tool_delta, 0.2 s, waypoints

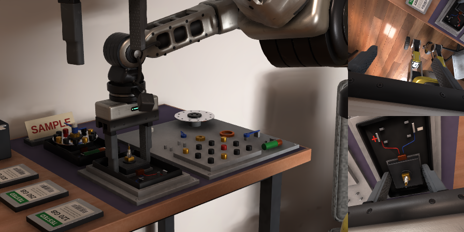R -86 386 1008, 1 100 -1, -76 1 -65, 63. L -85 124 733, 0 100 0, 57 0 82, 110. Base. Camera 1266, 0 28 96, 100 1 0

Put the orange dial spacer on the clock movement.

R500497479500500499500 B500500500
